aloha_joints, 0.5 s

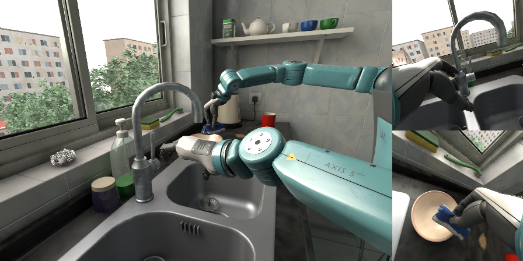R joints 112 19 -104 63 -113 77 -97, 706 -191 122, -1 1 -100, 83 -56 -1, 3, tips 15 34 125, 20 52 126, 5 52 126. L joints 69 68 -64 113 26 -28 86, 624 249 140, 46 -50 -74, -88 -13 -46, 87, tips 15 4 125, 21 -98 125, 4 -98 126. Torso joints 206. Camera 439 638 349, 37 -89 -28, -93 -38 -2
[1.205, 1.186, -1.122, 1.964, 0.456, -0.485, 1.492, 0.91, 0.015, 0.004, 0.125, 0.021, -0.098, 0.125, 0.004, -0.098, 0.126, 1.948, 0.332, -1.820, 1.104, -1.979, 1.346, -1.695, 0.03, 0.015, 0.034, 0.125, 0.020, 0.052, 0.126, 0.005, 0.052, 0.126, 0.206]

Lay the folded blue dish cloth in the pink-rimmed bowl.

[1.259, 0.927, -1.012, 1.491, 0.548, -0.521, 1.707, 0.91, 0.015, 0.004, 0.125, 0.021, -0.098, 0.125, 0.004, -0.098, 0.126, 1.800, 0.151, -1.826, 0.692, -1.989, 1.175, -1.846, 0.00, 0.017, 0.054, 0.118, 0.020, 0.040, 0.121, 0.004, 0.046, 0.123, 0.206]
